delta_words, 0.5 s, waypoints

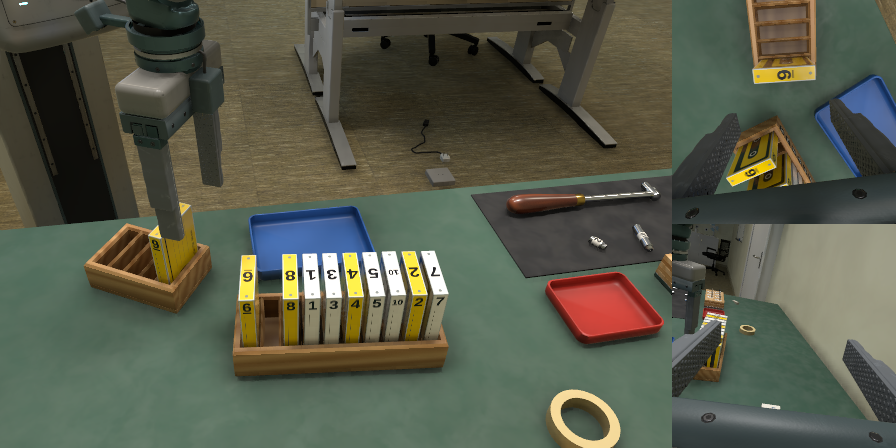R -402 229 300, 99 7 -11, -10 -13 -99, 128. L -146 388 506, 1 100 -1, 25 1 97, 94. Camera 1327, 3 63 77, 100 -5 0

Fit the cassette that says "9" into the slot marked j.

R right 0 tipaway 0 L left 36 down 8 away 16 cw 4 tipleft 1
